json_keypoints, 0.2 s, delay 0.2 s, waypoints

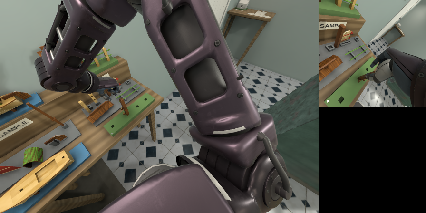R 464 -18 956, -1 -1 -100, 53 -85 0, 11, tips 12 23 104, 13 56 105, 5 37 62, -8 34 55, -18 32 50. Base. Camera 114 -38 1285, 50 -30 -81, -51 -86 0
{"arm": {"points": [465.6, -17.4, 1076.0, 456.1, -5.0, 956.0, 472.7, -31.4, 956.0], "thumb": [12.2, 22.8, 104.3], "index": [12.8, 56.1, 105.5], "middle": [5.5, 37.0, 62.0], "ring": [-8.4, 34.3, 54.7], "little": [-17.9, 32.4, 49.5]}, "base": [0.0, 0.0, 0.000]}

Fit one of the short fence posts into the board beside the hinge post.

{"arm": {"points": [487.5, 11.4, 1069.8, 474.7, 21.3, 949.9, 498.6, 1.0, 949.8], "thumb": [12.0, 22.8, 104.3], "index": [12.5, 55.8, 105.6], "ring": [-8.5, 34.5, 53.6], "little": [-17.6, 32.4, 49.7]}, "base": [0.0, 0.1, 0.000]}
